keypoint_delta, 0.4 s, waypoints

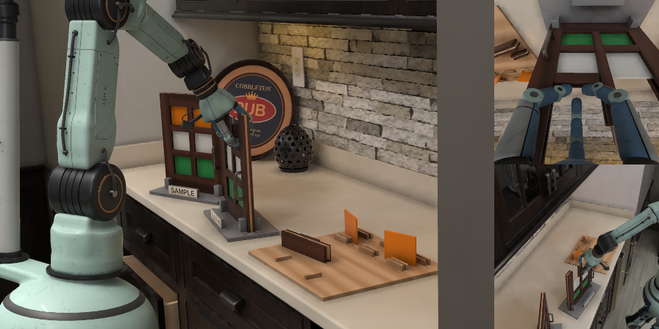R -36 391 2006, 48 87 13, 19 -25 95, 18, tips 0 -17 145, 15 9 146, -15 9 146. Base. Camera 615, -1 22 98, 100 5 0

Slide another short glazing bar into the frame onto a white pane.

R501497502502497511497504485t500502500i496497499m504498498 B500500500
